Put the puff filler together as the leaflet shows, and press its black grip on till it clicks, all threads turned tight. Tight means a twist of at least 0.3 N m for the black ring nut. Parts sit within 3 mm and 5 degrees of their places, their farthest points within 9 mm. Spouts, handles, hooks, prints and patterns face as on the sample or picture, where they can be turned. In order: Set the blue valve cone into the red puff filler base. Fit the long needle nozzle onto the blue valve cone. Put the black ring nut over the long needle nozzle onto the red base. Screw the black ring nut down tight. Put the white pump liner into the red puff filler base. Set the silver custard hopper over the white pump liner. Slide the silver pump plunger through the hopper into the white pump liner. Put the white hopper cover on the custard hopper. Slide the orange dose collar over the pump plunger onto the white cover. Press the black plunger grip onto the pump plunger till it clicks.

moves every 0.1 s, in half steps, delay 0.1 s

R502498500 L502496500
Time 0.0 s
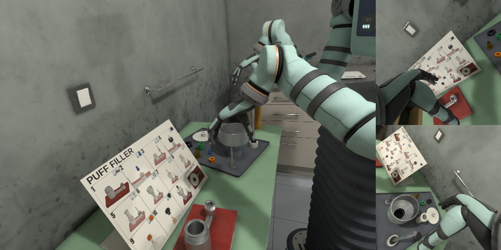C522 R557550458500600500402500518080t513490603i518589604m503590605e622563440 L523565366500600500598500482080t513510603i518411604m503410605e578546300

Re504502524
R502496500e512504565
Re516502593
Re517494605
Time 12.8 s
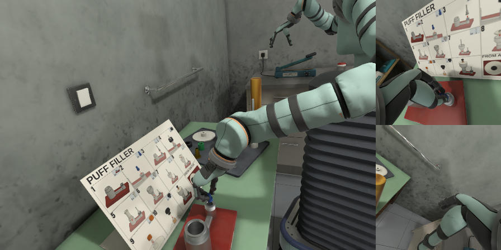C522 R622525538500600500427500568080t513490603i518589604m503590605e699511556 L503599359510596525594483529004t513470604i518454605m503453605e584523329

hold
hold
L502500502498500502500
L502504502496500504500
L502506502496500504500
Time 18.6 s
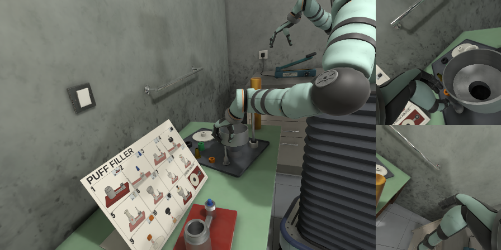C522 R622525538500600500427500568080t513490603i518589604m503590605e699511556 L526596429507599512585500447025t513479605i518442605m504442605e571535345

hold
L502516498t500498500i500502500m500502500
L500536496t500495499m500502499
L500546496t500497500m500503500
L502546498m500501500
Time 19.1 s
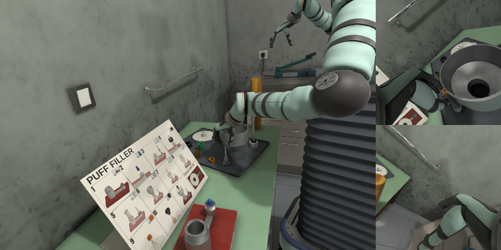C522 R622525539500600500427500568080t513490603i518589604m503590605e699511556 L526601429507599512585500448022t513478604i518443605m504443605e572536346

L502540498t500496499i500503499m500502499e503516512
L502530498t500497500i500505500m500504500
L500514500t500496500i500504500m500505500
Li500503501
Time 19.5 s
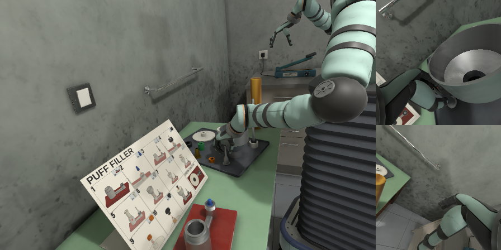C522 R622525539500600500427500568080t513490603i518589604m503590605e699511556 L526610428507599512585500448016t513474604i518446605m504446605e573540348

Lt500497500i500504500m500505500
L502496498t500496500i500505500m500505500
Li500506500m500505500
Lt499496500i500505500m500505500
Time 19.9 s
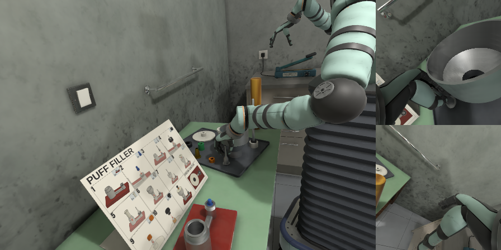C522 R622525539500600500427500568080t513490603i518589604m503590605e699511556 L526610429507599512585500448007t513471604i518450605m504451605e573541349

Lt499496500i500506500m500505500
Lt500496500
Lt500497499i500503499m500501499
Lt501495498i499503498
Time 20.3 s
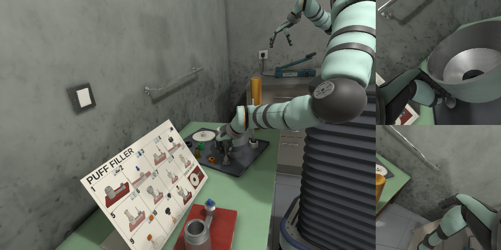C522 R622525539500600500427500568080t513490603i518589604m503590605e699511556 L526610428507599512585500448000t513468605i518455606m504456606e573540349

L502494500t500496498
L502478500t500495499i500503499m500504499
L500462496
L495456480500498500500
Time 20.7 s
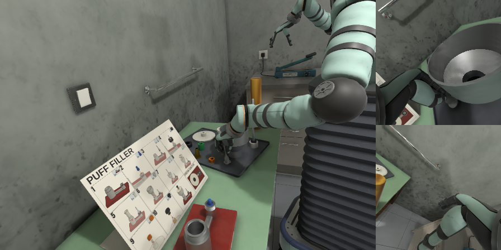C522 R622525539500600500427500568080t513490603i518589604m503590605e699511556 L526609429507599512585500448000t513467604i518456605m504455605e573540348

L490454461500494500500
L484452435500488500500t500495498i499503499
L480454411500480500500t500494498i499504499
L476462400500474500500
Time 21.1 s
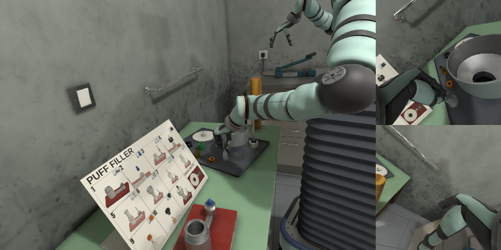C522 R622525539500600500427500568080t513490603i518589604m503590605e699511556 L524599420507599512588500452000t513467605i518458605m503456606e573531341

L472470398500470500500
L471478396500468500500
L469486396500468502500
L467486396498468502500
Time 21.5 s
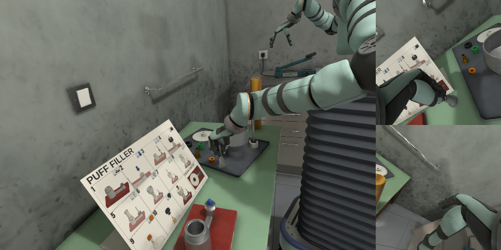C522 R622525538500600500427500568080t513490603i518589604m503590605e699511556 L518593398504599514596500472000t513467605i518458605m503456606e579520330

L465482396498466500500
L464478400500468500500
L466478404500472502500e509464485
L469482416498480502500
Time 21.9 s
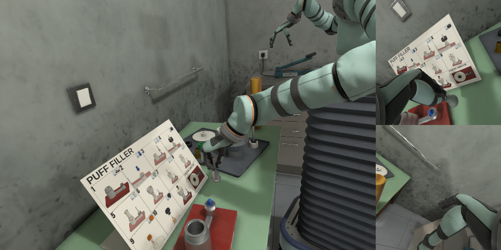C522 R622525538500600500427500568080t513490603i518589604m503590605e699511556 L510589376501599515600500495000t513467604i518459605m503456606e584513325

L476486430498486500500
L485496455498490500500
L493504478
L499504490
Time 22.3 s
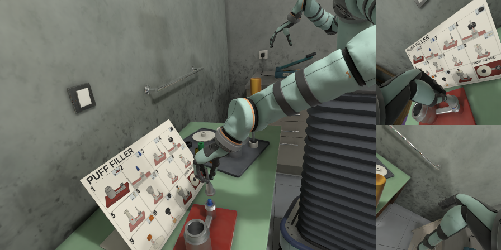C522 R622525538500600500427500568080t513490603i518589604m503590605e699511556 L504587360499599514600500507000t513467605i518458605m503456606e584507324

hold
hold
hold
hold
L502496502498500502500
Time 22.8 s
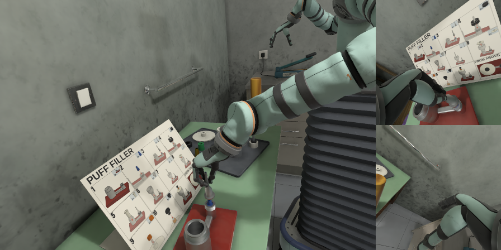C522 R622525538500600500427500568080t513490603i518589604m503590605e699511556 L504588359499599514600500508000t513467605i518458605m503456606e584507324

L502498502492500501500
L504500504486500501500
L504502504484500501500
L502502504486500501500
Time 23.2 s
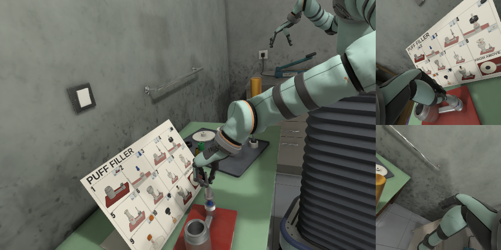C522 R622525538500600500427500568080t513490603i518589604m503590605e699511556 L504589359498600508600501508000t513467605i518458605m503456606e584510324

L502502502490500501500
L502504502
L502504500498500500500
L502506500
